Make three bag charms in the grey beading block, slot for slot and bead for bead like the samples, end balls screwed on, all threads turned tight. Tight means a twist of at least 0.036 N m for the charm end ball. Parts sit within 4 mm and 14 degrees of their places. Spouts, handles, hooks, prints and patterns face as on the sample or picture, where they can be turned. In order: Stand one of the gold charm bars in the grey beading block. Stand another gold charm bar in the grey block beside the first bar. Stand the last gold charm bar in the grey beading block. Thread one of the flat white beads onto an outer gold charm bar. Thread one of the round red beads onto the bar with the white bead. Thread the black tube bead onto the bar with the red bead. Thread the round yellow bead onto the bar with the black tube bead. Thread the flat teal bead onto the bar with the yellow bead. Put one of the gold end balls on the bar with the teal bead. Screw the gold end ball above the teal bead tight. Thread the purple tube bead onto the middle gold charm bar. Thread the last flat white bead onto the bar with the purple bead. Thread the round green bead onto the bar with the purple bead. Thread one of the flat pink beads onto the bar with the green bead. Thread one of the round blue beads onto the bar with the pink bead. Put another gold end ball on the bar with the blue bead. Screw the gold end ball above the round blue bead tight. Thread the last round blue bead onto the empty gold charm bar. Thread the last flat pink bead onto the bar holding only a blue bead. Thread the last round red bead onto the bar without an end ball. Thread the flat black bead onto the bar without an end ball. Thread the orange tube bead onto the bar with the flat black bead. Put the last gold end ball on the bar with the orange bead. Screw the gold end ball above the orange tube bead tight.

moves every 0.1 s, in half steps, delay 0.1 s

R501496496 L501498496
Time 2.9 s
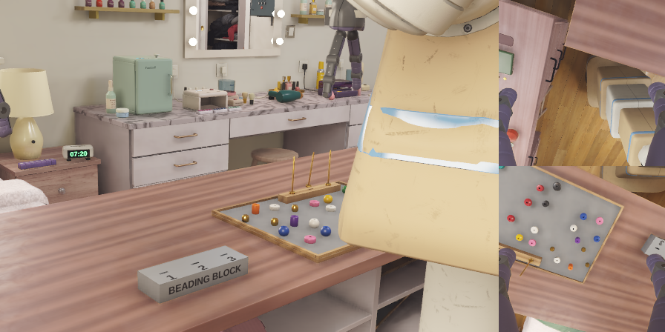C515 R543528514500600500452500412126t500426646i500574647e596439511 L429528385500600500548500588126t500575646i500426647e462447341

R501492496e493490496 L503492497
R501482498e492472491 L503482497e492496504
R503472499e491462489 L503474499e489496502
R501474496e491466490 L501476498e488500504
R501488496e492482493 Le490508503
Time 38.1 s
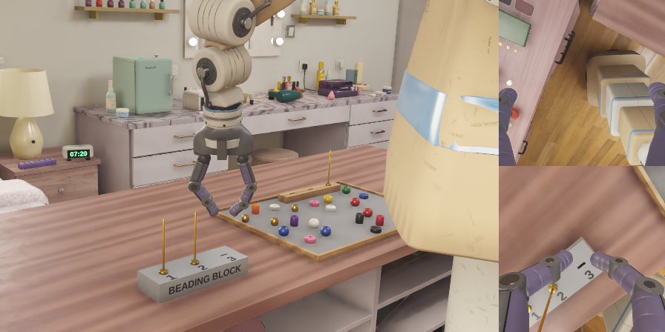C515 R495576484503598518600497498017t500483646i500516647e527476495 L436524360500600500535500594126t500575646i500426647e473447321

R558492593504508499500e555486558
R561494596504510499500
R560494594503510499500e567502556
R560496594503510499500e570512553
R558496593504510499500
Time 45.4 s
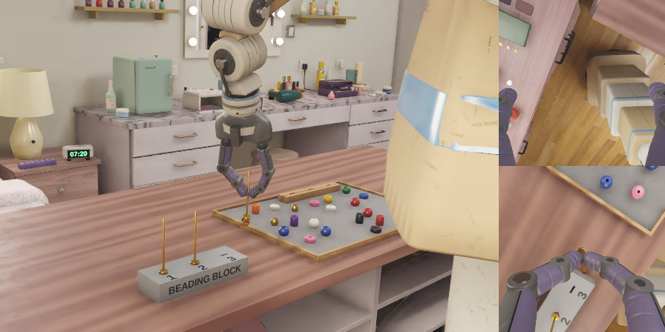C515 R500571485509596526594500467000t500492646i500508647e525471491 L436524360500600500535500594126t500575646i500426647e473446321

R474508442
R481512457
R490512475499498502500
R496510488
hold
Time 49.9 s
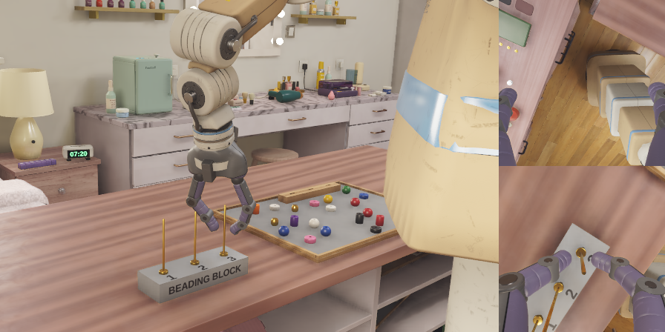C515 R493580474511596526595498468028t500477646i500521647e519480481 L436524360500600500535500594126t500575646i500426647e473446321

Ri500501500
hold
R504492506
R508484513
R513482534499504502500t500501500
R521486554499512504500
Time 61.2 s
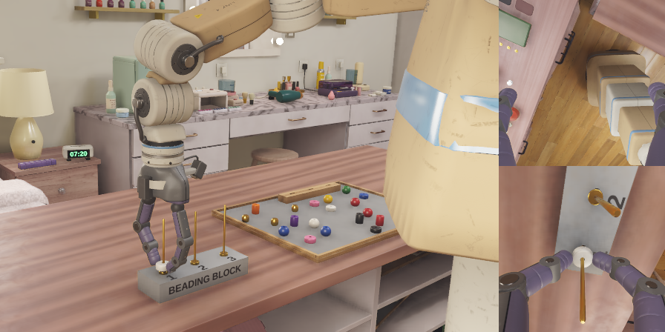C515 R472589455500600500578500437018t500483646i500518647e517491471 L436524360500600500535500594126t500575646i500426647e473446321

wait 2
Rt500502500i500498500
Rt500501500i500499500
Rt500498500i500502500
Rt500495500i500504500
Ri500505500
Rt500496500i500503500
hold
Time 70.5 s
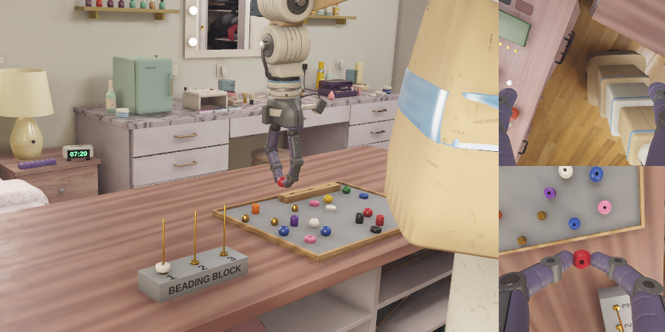C515 R516569506504600504551501414014t500484645i500515646e559477520 L436524360500600500535500594126t500575646i500426647e473446321

R435480415504438499500
R435480415506436500500
R435482415506436500500
R434482412507436498500
R435484415508438496500
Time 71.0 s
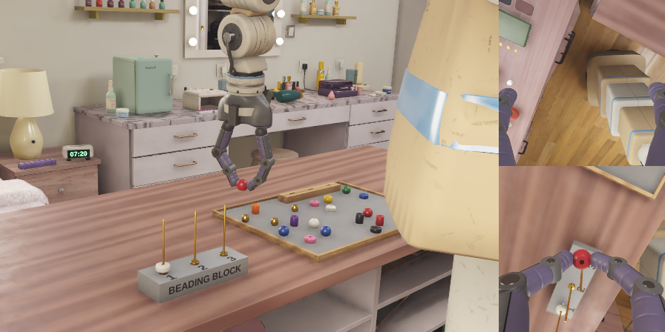C515 R498565483500599510590504458014t500484645i500515646e536470504 L436524360500600500535500594126t500575646i500426647e473446321

R436486417508438496500
R438488418506440496500
R444490425505452498500
R453492436504468499500
R460498447503480499500
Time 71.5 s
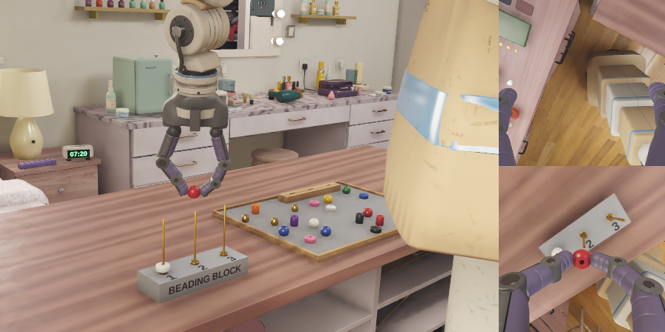C515 R479562460497599516599500513014t500484645i500515646e519468475 L436524360500600500535500594126t500575646i500426647e473446321

R468504459
R478506473
R490508486
R499506496
hold
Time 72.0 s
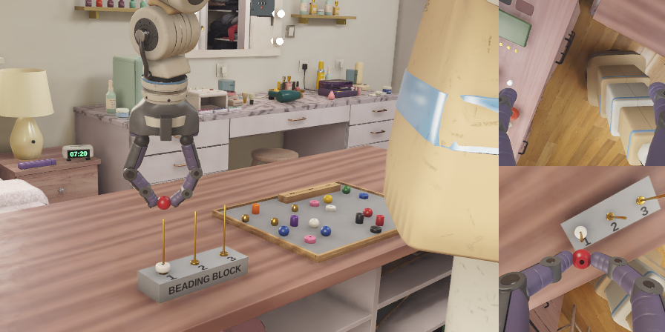C515 R472563451497598517598499519014t500484645i500515646e516471466 L436524360500600500535500594126t500575646i500426647e473446321

R504498501
hold
hold
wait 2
R507498505
R506500506
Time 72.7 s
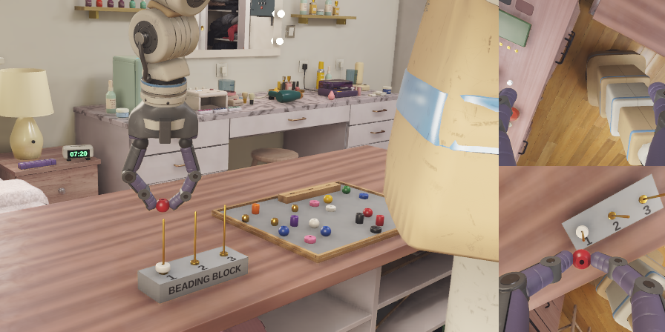C515 R472564451497598517598500519014t500484645i500515646e516471466 L436524360500600500535500594126t500575646i500426647e473446321

R504498506
hold
hold
hold
R504500506
R502504511
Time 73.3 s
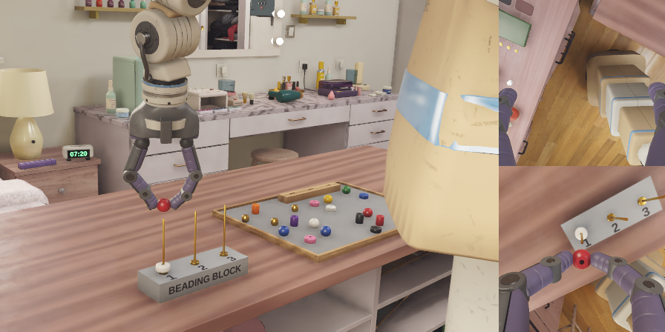C515 R472564452497598517598500519014t500484645i500515646e516471467 L436524360500600500535500594126t500575646i500426647e473446321

R502508513
R502512513
R503512510
R502510505
R504508501
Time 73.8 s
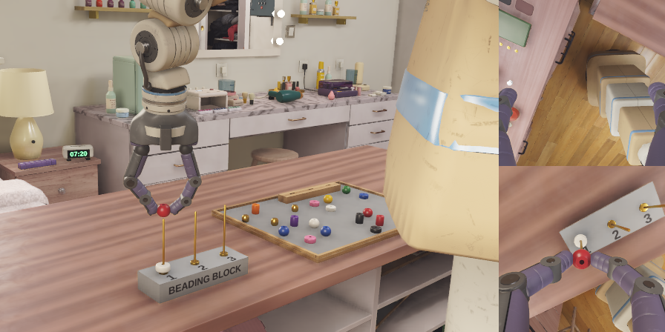C515 R472567455497598517598500519014t500484645i500515646e516473467 L436524360500600500535500594126t500575646i500426647e473446321

R504508499
R504510499
R504512501
R504516501
R504520501
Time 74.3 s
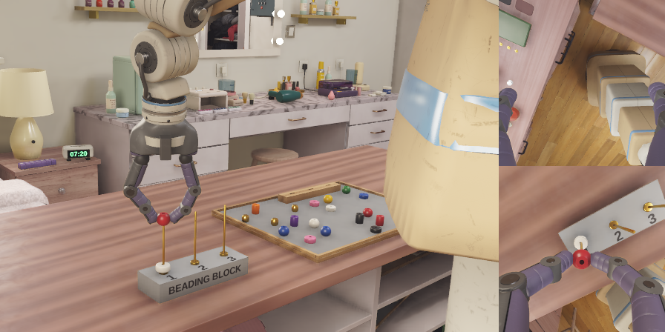C515 R472571455497598517598500519014t500484645i500515646e515475467 L436524360500600500535500594126t500575646i500426647e473446321

R504528501
R504534501
R504538501
R504538499
R504532501
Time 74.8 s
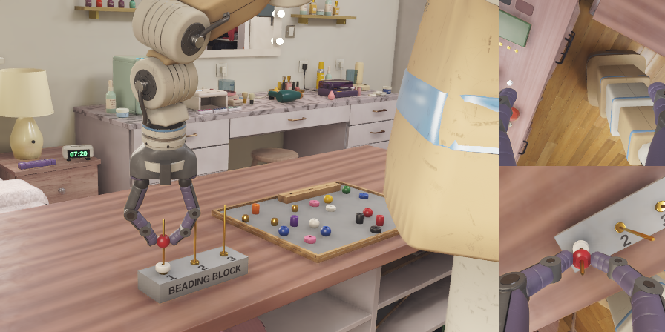C515 R472581455497599517598500519014t500484645i500515646e515483465 L436524360500600500535500594126t500575646i500426647e473446321

R504526501
R504518499
R504510499
hold
hold
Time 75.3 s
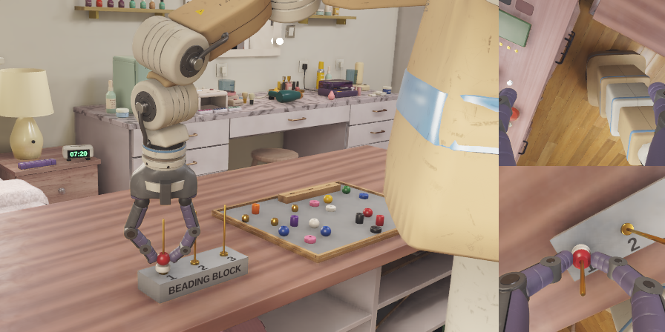C515 R472586455497598517598500519014t500484645i500515646e515487464 L436524360500600500535500594126t500575646i500426647e473446321

hold
Rt500502500i500496499
Rt500501500i500499500
Rt500498500i500502500
Rt500496500i500504500
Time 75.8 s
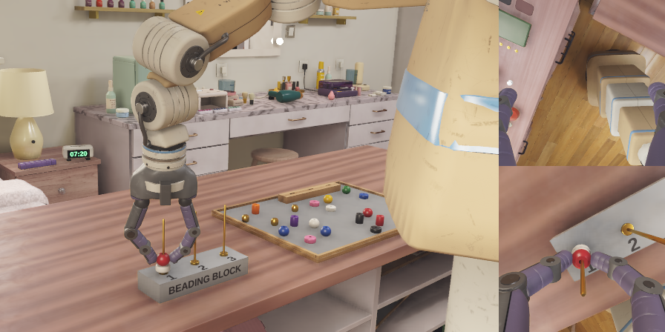C515 R472586455497598517598500519016t500483646i500516647e515487464 L436524360500600500535500594126t500575646i500426647e473446321

Rt500495500i500505500
Rt500497500
Rt500498500i500503500
Rt500499500i500502500
R505494498t500499500
R507490492t500499500
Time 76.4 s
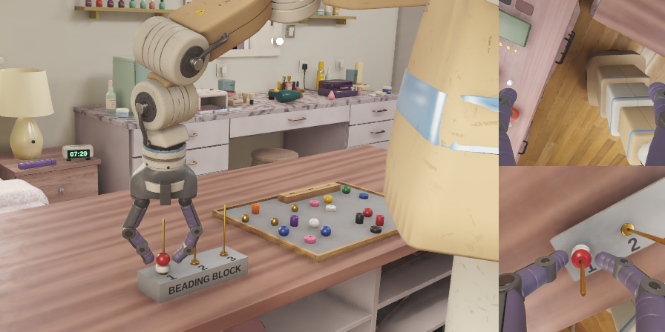C515 R472586455497598517598500519026t500478646i500521647e515486464 L436524360500600500535500594126t500575646i500426647e473446321

R513480481
R522466470500502500500
R535458472500508500500
R552458487497516501500
R566462511496526501500
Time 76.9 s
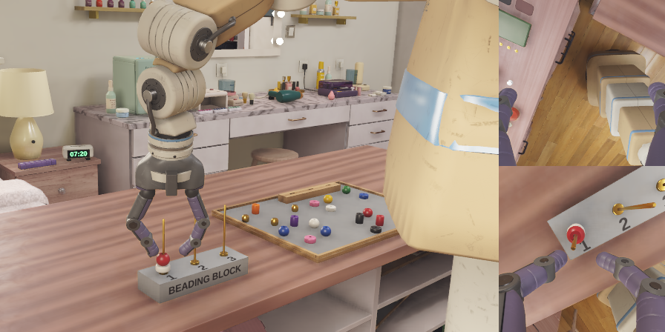C515 R477579449497598517599500515028t500477646i500522647e515480468 L436524360500600500535500594126t500575646i500426647e473446321

R578468537496536501500e521470576
R585476558496544501500e530468581
R587484570496548499500e539478586
R585490576494548498500
R581492581496550499500
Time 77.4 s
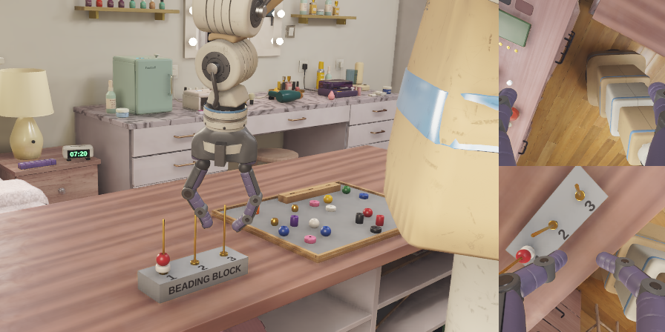C515 R495573459500599514599502484028t500477646i500522647e522474485 L436524360500600500535500594126t500575646i500426647e473446321

R580496584496550499500
R576500585497548497500
R576502585499548497500
R574502584499548497500
R573502586499548497500e587504559
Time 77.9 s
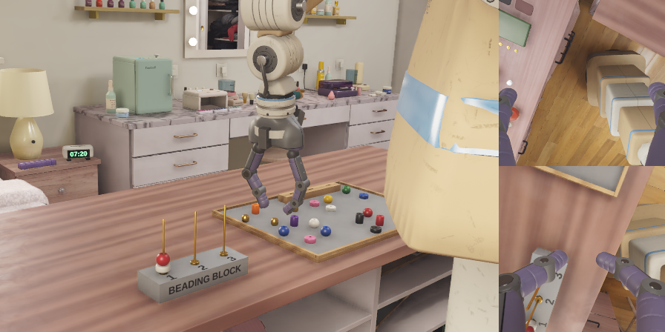C515 R518572483506599509579501439028t500477646i500522647e546475513 L436524360500600500535500594126t500575646i500426647e473446321

R572504583499546496500e586500550
R572506583501548496500
R570508583501548496500
R570510583501546496500
R570510583503546497500
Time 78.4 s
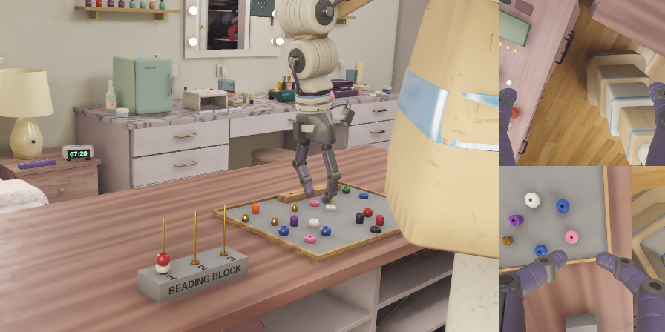C515 R535574504512599505549498413028t500477646i500522647e566477523 L436524360500600500535500594126t500575646i500426647e473446321

R569514580504546495500
R566518577504544495500
R561522571504538495500
R552524561503528497500
R542526547503516499500
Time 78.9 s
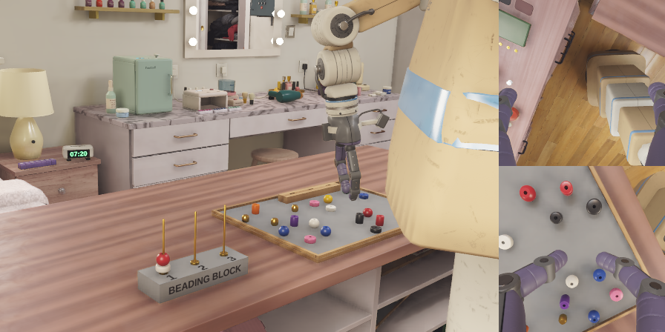C515 R553579525516599500510499401028t500477646i500522647e585481526 L436524360500600500535500594126t500575646i500426647e473446321

R530528530503506499500
R517526517
R506518506502500501500e496516499
R502510501
hold
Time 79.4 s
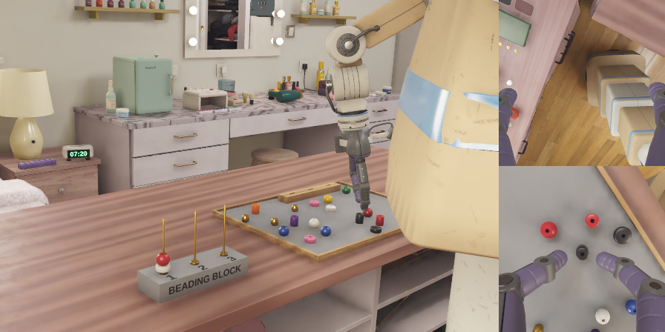C515 R560587534518598500502500400028t500477646i500522647e589485526 L436524360500600500535500594126t500575646i500426647e473446321

hold
R501496496
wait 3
R499496496
R498496493
hold
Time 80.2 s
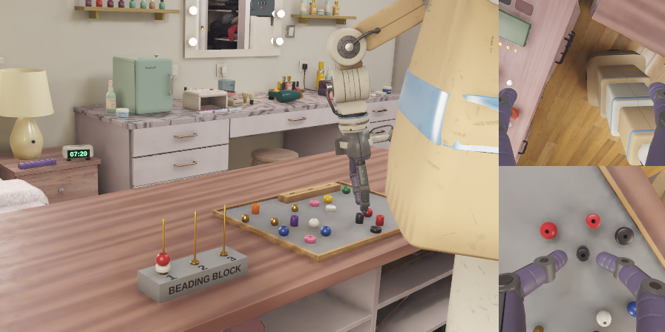C515 R559588534517599500502500400028t500477646i500522647e589485526 L436524360500600500535500594126t500575646i500426647e473446321

hold
Rt500501500i500499500
R501500498t500503499i500496499
R501506498t500506498i500491497
R501514496t500502499i500497499
R501522496t500499501i500502501
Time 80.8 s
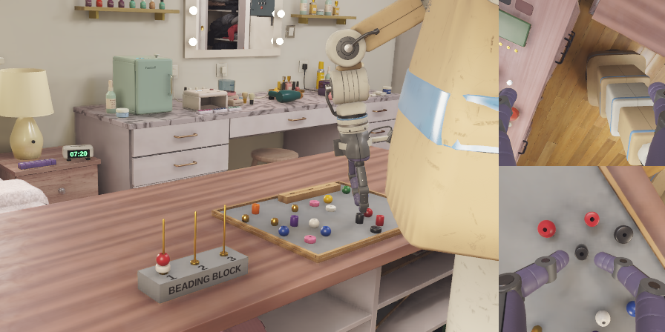C515 R559589533517598500502500400022t500480645i500519646e588486526 L436524360500600500535500594126t500575646i500426647e473446321

R503522497
R501516498
R501510498
R501504498
R503500497
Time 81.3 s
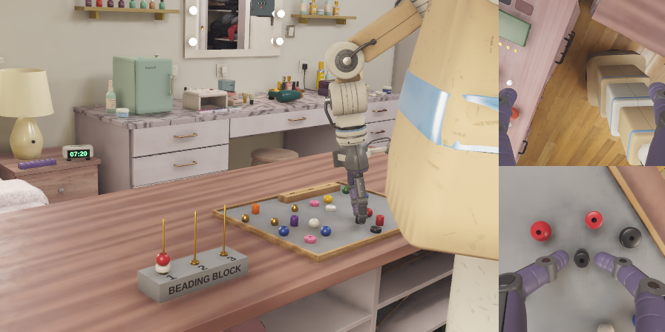C515 R559594533517598500502500400024t500479646i500520647e585488526 L436524360500600500535500594126t500575646i500426647e473446321

hold
hold
R501496498
Rt500505500i500495500
hold
Rt500505500i500495500
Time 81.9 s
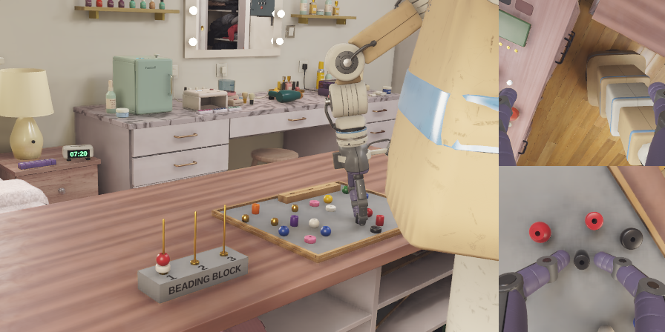C515 R559595533517598500502500400018t500483646i500517647e585488526 L436524360500600500535500594126t500575646i500426647e473446321

Rt500501500i500498500
Rt500504499i500493498
Rt500506498i500491497
hold
R499488496t500506498
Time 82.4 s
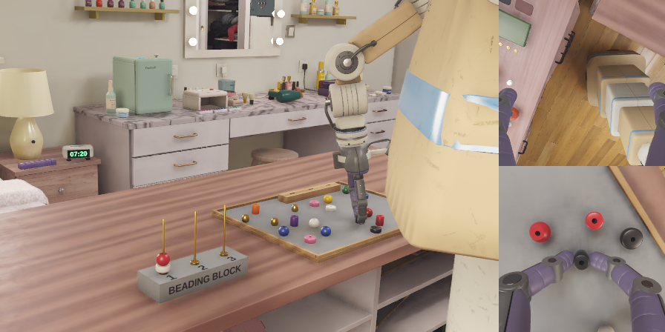C515 R559595533517598500502500400011t500485646i500514646e585488526 L436524360500600500535500594126t500575646i500426647e473446321

R498478495
R488462485
R476452472500494500500i500492497
R458448457499482502500
R442448443499468504500
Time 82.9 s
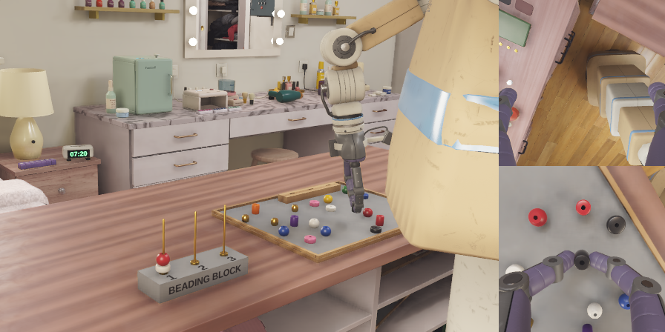C515 R555587530517599501506500400011t500486646i500514646e586486526 L436524360500600500535500594126t500575646i500426647e473446321

R432452431497456503500
R428458429497452503500
R428462427497450503500e426478488
R425464424499448504500e415474482
R425470424499450504500e410470474
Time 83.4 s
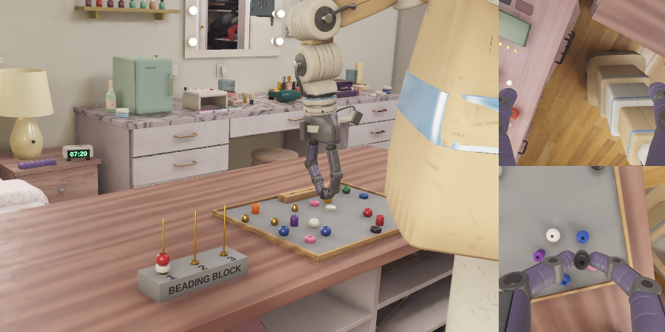C515 R534575510511599506550499413011t500486646i500514646e569480524 L436524360500600500535500594126t500575646i500426647e473446321

R423470423499450502500e406472466
R423472423499448502500e407476458
R423472423499448502500e411478451
R425474424499450502500e413468441
R425476426501450503500e418470434
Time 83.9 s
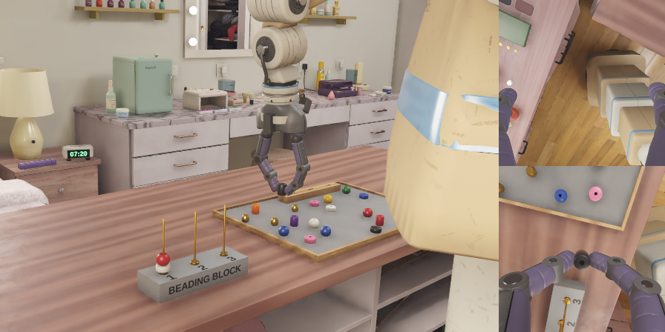C515 R513568490506599510584500446011t500486646i500514646e545472512 L436524360500600500535500594126t500575646i500426647e473446321

R423476425504448501500e420476426
R423476423502448501500e428484423
R425478424502450501500e436486419
R425480426504450501500
R428482429504452499500
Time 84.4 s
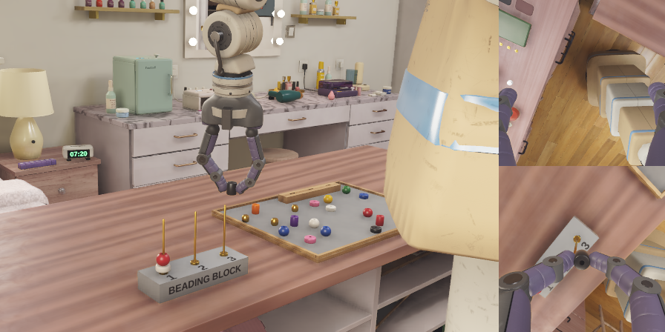C515 R494563472501599514599501486011t500486646i500514646e529467496 L436524360500600500535500594126t500575646i500426647e473446321

R430484430504454499500
R436488436504464499500
R447492447504476501500
R458498457501488503500
R469504468499494502500
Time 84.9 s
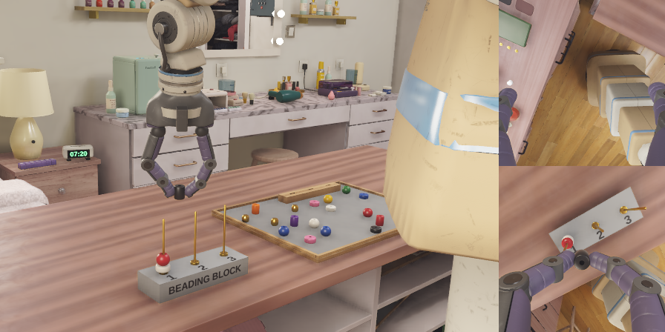C515 R475561455497598517598500519011t500486646i500514646e517467470 L436524360500600500535500594126t500575646i500426647e473446321

R481508482
R492508493
hold
hold
hold
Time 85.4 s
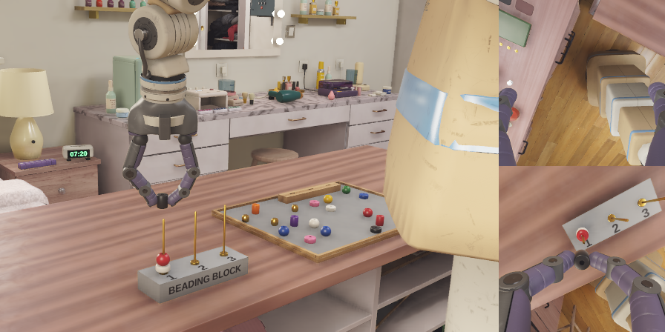C515 R472563452497598517598500520011t500486646i500514646e516469465 L436524360500600500535500594126t500575646i500426647e473446321

R504498501
hold
R507500505
hold
hold
R504500506
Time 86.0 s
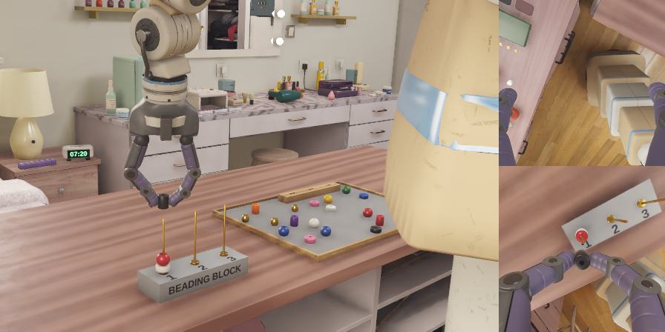C515 R472563453496598517598500520011t500486646i500514646e516469466 L436524360500600500535500594126t500575646i500426647e473446321

R503504510
R502510511
R502514511
R502512507
R503508503
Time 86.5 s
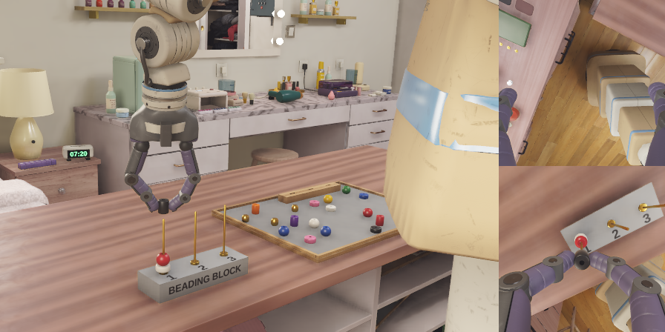C515 R472566455497598517598500520011t500486646i500514646e516472467 L436524360500600500535500594126t500575646i500426647e473446321

hold
hold
hold
R504500501
R501502503
R502506501
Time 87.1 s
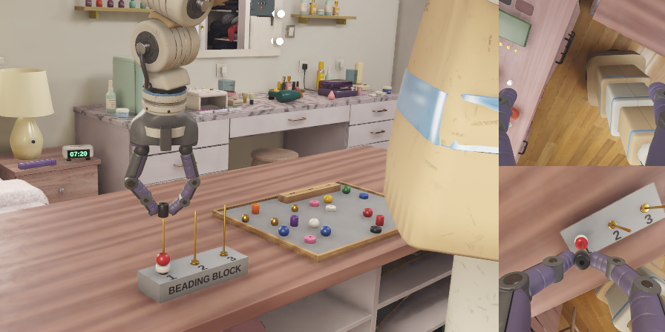C515 R472567455496598517598500520011t500486646i500514646e516472467 L436524360500600500535500594126t500575646i500426647e473446321

R504506501
R504506501
R504508501
R504512501
R504516501
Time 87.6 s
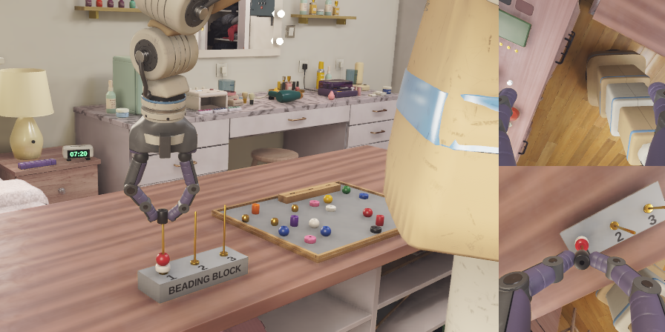C515 R472570455496598517598500520011t500486646i500514646e515475467 L436524360500600500535500594126t500575646i500426647e473446321

R504520499
R504524499
R504528501
R504530501
R504526501
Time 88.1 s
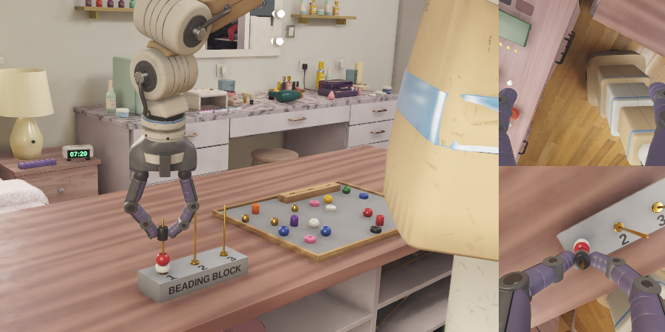C515 R472577455497598517598500520011t500486646i500514646e515479466 L436524360500600500535500594126t500575646i500426647e473446321

R504520501
R504512501
R506508502
hold
hold
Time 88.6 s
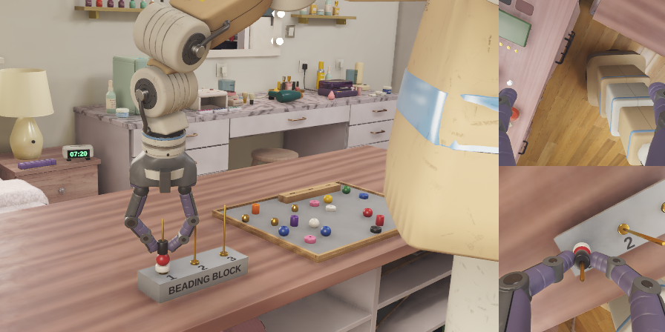C515 R472582455497598517598500520011t500486646i500514646e515483465 L436524360500600500535500594126t500575646i500426647e473446321

hold
Rt500503499i500496499
Rt500501500i500499500
Rt500498500i500502500
Rt500495500i500504500
Rt500491500i500508500
hold
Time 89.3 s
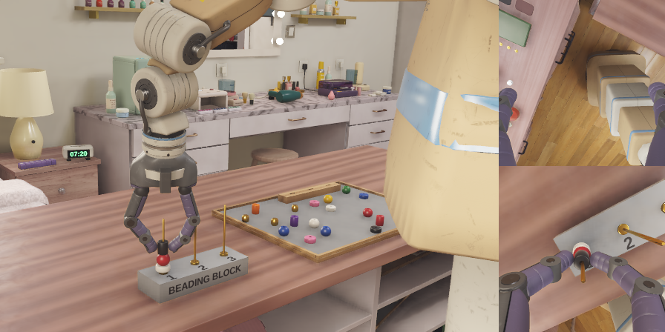C515 R472582455496598517598500520020t500481646i500518647e515483465 L436524360500600500535500594126t500575646i500426647e473446321

Rt500496500
hold
R505494498
R505486491
R510474484500502500500
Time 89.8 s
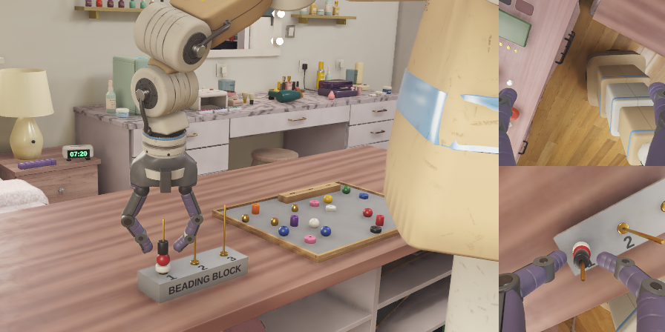C515 R472581454496598517598500520029t500477646i500523647e515482465 L436524360500600500535500594126t500575646i500426647e473446321

R517458476
R527448478500504500500
R539444493499510502500
R551446516497516501500
R561456543496524501500
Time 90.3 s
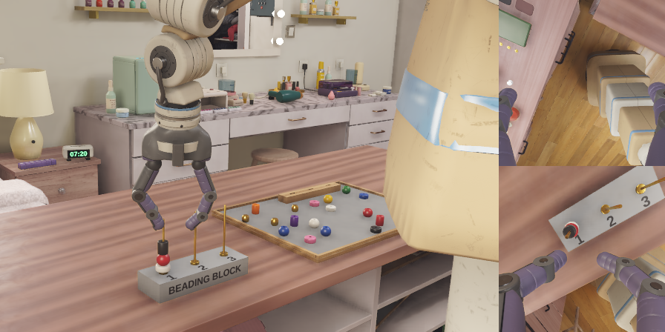C515 R478569450496598517599502515029t500477646i500523647e516474468 L436524360500600500535500594126t500575646i500426647e473446321

R567466567496528501500e534468582
R570474583496532501500e545466588
R566484588496532501500e550472584
R566490594496534499500e557484584
R563496595496532499500e561496579
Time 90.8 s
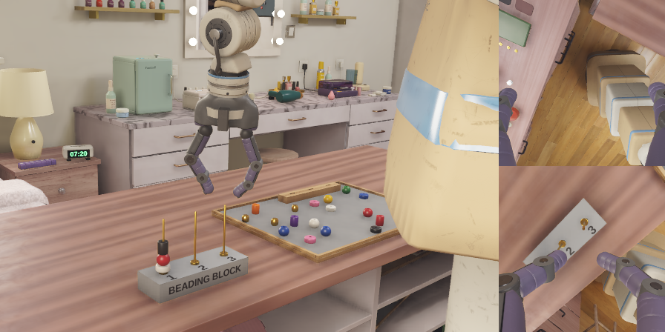C515 R495563470498599514599504488029t500477646i500523647e526465490 L436524360500600500535500594126t500575646i500426647e473446321

R561498596497532501500
R557500595497532501500
R557502595498534499500
R557504595498534499500
R554506596498532499500
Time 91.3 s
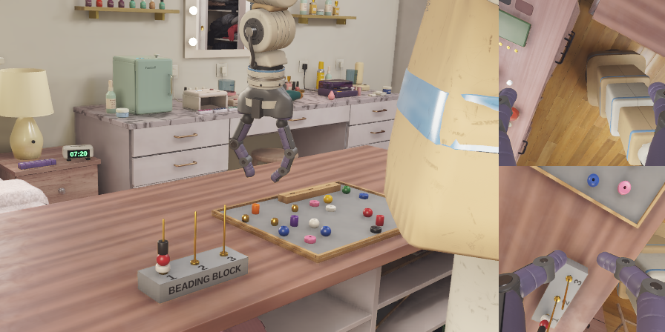C515 R511563498502599510589503455029t500477646i500523647e550466514 L436524360500600500535500594126t500575646i500426647e473446321

R555508596498532499500
R555508596500532500500
R555508596500534500500
R553510594500532500500
R553514594500532500500
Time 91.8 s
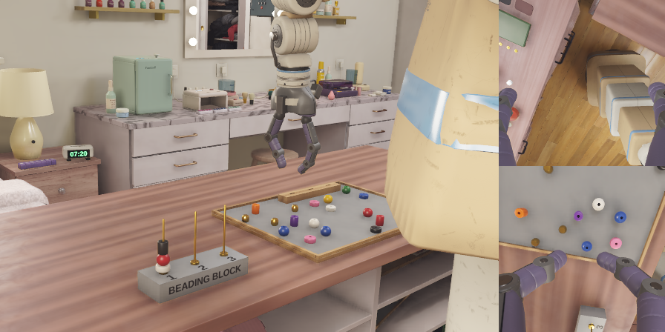C515 R524566522504600507574502433029t500477646i500523647e566470522 L436524360500600500535500594126t500575646i500426647e473446321

R552516591500532500500
R550518590500532500500
R552520591500532500500
R549526588501532498500
R548532585501530498500e487538502
